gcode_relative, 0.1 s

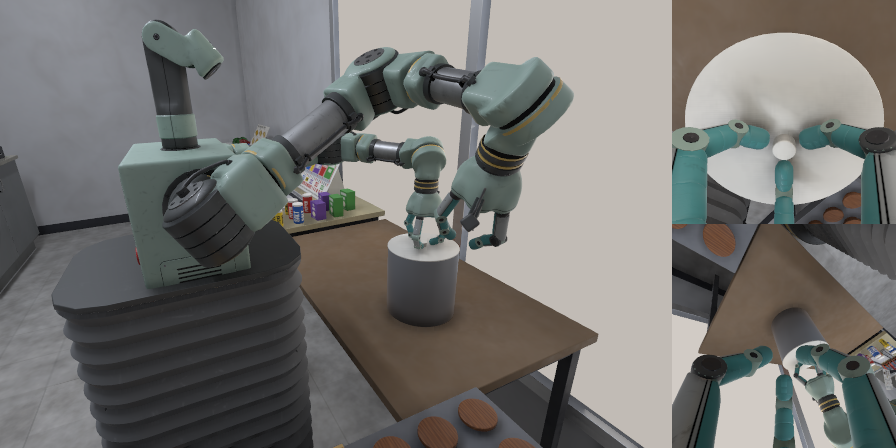R 428 -311 364, 17 47 -86, -14 88 45, 28, tips 0 -22 146, 19 11 147, -19 11 147. L 577 -8 194, 0 1 -100, 91 -41 0, 31, tips 0 24 132, 20 -12 132, -20 -12 132. Base. Camera 17 -736 589, 37 86 -34, 91 -40 -3

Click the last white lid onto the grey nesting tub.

T1 G91 G1 X0.0 Y0.0 Z0.0 A0.0 B0.0 C0.0 S28.5
T2 G91 G1 X0.1 Y-0.2 Z5.9 A0.0 B0.0 C0.0 S38.6
T2 M100 (thumb) 0.0 3.4 0.5
T2 M100 (index) 2.9 -1.9 0.0
T2 M100 (middle) -2.9 -1.9 0.0
